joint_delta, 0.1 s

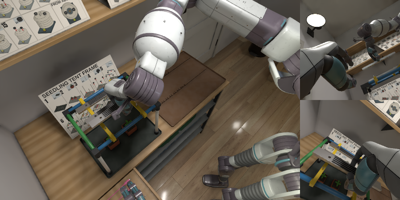R joints 122 31 -104 111 68 -102 121, 678 -86 388, 4 -4 -100, 71 -70 5, 9, tips 24 38 133, 26 79 135, 9 56 78. L joints 56 73 -73 114 57 48 8, 610 203 331, 63 -76 -17, -11 13 -99, 40, tips 21 -28 153, 34 -88 154, 9 -88 154. Torso joints 534. Base. Camera 532 303 1003, 4 -57 -82, -100 -6 -1

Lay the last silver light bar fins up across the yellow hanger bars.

R489488468500492515544491t501510497i502490496m500500500 L501501501502501499499501t500500500m500499500 B500500500
